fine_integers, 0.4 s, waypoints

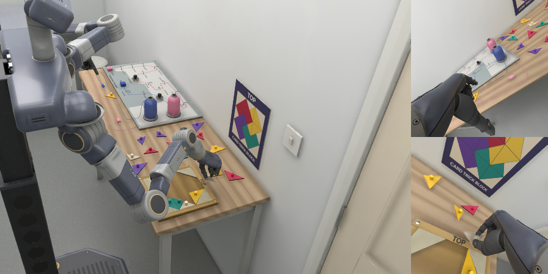R 550 -146 74, 0 0 -100, 99 -12 0, 1, tips 15 35 124, 16 58 125, 6 44 67, -10 41 59, -22 40 53. L 238 563 222, 0 0 -100, -100 0 0, 72, tips 15 12 123, 15 -106 124, 6 -44 74, -10 -40 66, -22 -39 60. Base. Camera -54 -1153 1094, 40 71 -58, 89 -44 8
54985,-14571,7398,23486,20798,37,79,1511,3503,12448,1580,5784,12537,628,4381,6663,-1032,4141,5928,-2169,4034,5340,23776,56265,22164,22208,-22206,-34,7194,1513,1230,12299,1527,-10559,12373,619,-4370,7422,-973,-4018,6599,-2150,-3937,5960,0,0,0

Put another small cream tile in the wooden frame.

51752,-12066,6364,25687,18013,31,0,1543,4051,12308,1613,5209,12351,624,4371,6638,-1050,4159,5916,-2135,4031,5324,23768,56271,22160,22206,-22205,-24,7180,1508,1201,12308,1537,-10569,12406,599,-4331,7467,-976,-4021,6593,-2138,-3944,5958,-24,17,1
